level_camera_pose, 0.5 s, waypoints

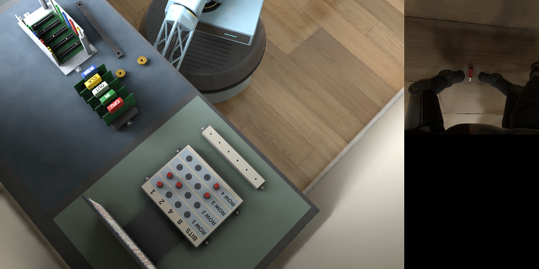R -218 1762 132, -2 100 2, -71 -3 70, 26, tips 0 -26 158, 30 124 157, 0 24 160, -30 125 157. Base. Camera 1783, 4 95 31, 100 -4 0
R445940283498600502429497570026t500500500i500500500m500500500r500500500 B500500500

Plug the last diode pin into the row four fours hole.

R445945283497600502429497570027r500501500
